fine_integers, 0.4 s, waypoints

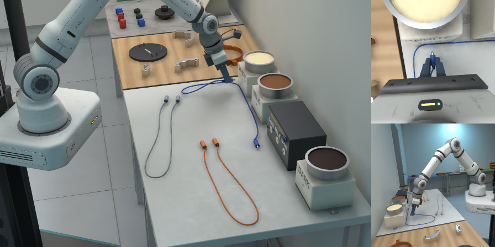R 533 433 56, 30 15 -94, 47 -88 0, 13. Base. Camera 991 -1408 1074, -27 80 -54, 95 30 -3
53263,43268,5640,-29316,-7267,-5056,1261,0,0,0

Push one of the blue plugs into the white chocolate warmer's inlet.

53757,43550,5310,-29245,-7266,-5179,9,-26,0,-1
